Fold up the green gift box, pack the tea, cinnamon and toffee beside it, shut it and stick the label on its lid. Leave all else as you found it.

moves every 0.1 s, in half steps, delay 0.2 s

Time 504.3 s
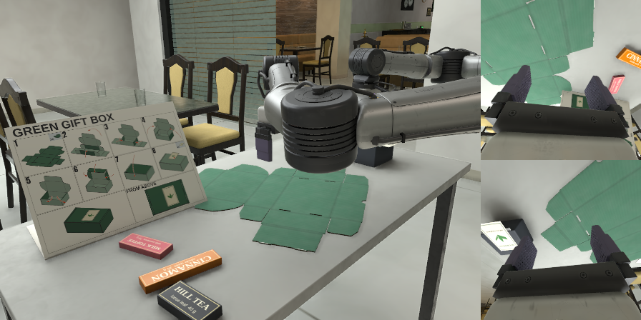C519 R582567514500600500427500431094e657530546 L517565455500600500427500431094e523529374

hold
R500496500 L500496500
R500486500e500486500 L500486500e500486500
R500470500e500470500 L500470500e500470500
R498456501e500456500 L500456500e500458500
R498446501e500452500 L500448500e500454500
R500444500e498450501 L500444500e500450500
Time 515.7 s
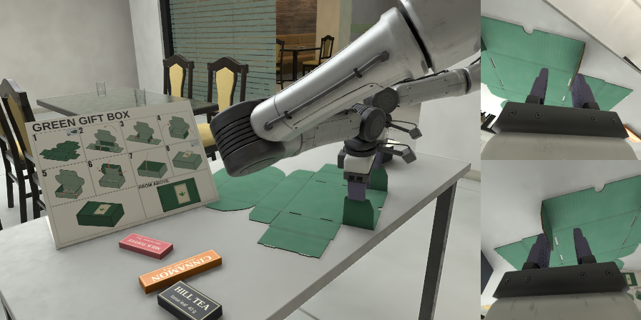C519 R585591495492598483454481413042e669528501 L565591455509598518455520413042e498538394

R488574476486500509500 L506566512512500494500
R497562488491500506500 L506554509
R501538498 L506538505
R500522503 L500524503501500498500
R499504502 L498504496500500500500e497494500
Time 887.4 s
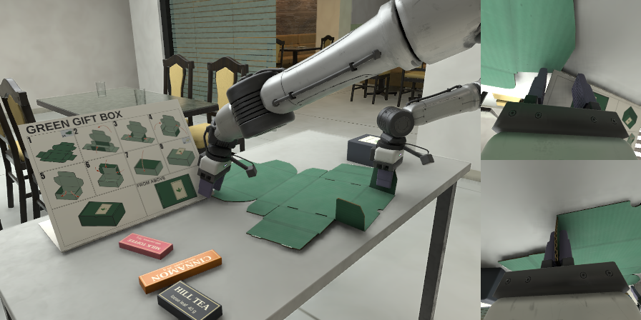C519 R594604494493600499440495420002e676534498 L471604493473595512457499410045e505529415

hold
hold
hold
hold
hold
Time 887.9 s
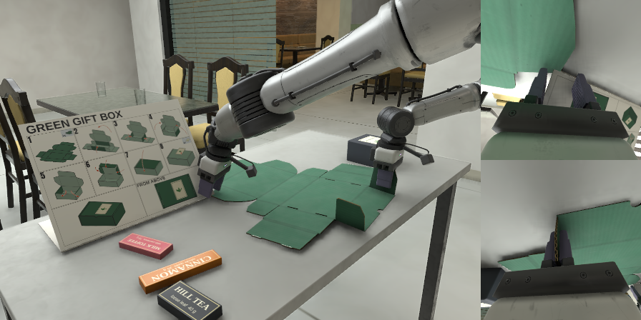C519 R594604494493600499440495420002e676534498 L471604493473595512457499410045e505529415

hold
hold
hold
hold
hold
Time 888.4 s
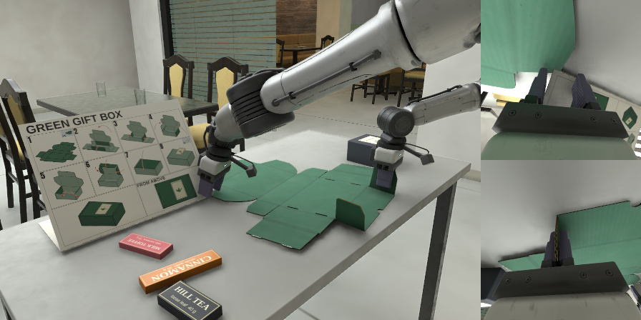C519 R594604494493600499440495420002e676534498 L471604493473595512457499410045e505529415

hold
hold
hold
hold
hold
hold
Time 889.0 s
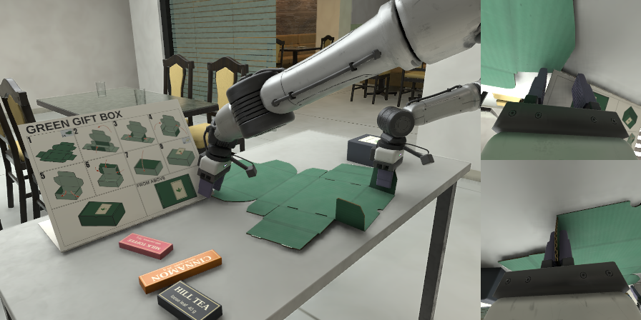C519 R594604494493600499440495420002e676534498 L471604493473595512457499410045e505529415

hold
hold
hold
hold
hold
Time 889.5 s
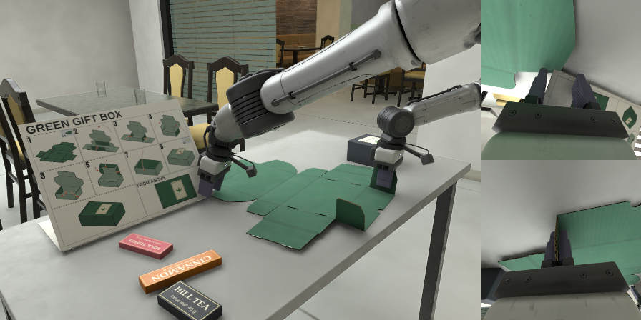C519 R594604494493600499440495420002e676534498 L471604493473595512457499410045e505529415

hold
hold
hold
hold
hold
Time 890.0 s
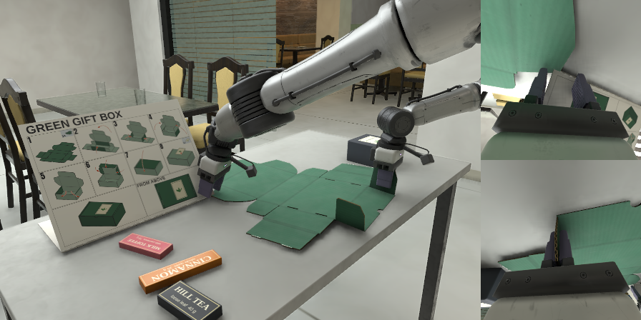C519 R594604494493600499440495420002e676534498 L471604493473595512457499410045e505529415

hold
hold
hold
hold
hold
